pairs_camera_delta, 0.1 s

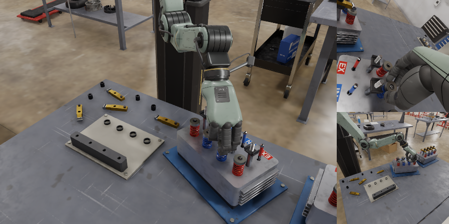R 144 79 783, 0 80 60, 9 60 -79, 20, tips 19 36 148, 31 75 150, 8 77 149, -13 52 67. Base. Camera 703, -1 -79 -61

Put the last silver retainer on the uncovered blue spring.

position x=+0 y=+3 z=+2 grip=-15 thumb thumb_x=+2 thumb_y=+12 thumb_z=-3 index index_x=-1 index_y=-6 index_z=-2 middle middle_x=+0 middle_y=-4 middle_z=-2 ring ring_x=+0 ring_y=-1 ring_z=+1
